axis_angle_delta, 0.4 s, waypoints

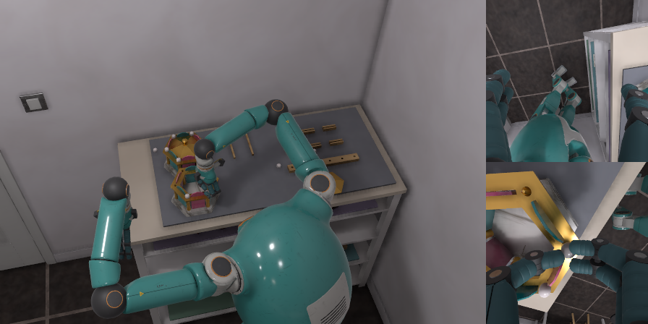R 415 -30 122, -1 1 -100, -100 3 1, 4, tips 0 -11 129, 12 10 130, -12 10 130. L 355 340 287, 0 1 -100, 73 -69 -1, 126, tips 0 75 145, 12 -74 147, -12 -74 147. Base. Camera -521 710 1682, 46 -46 -76, -69 -72 1

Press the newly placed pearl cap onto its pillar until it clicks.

right position: 0.0 0.0 -1.9; gripper: 0.5; thumb: 0.0 0.0 0.0; index: 0.0 0.0 0.0; middle: 0.0 0.0 0.0
left position: 0.0 0.0 0.0
base: 0.0 0.0 0.0
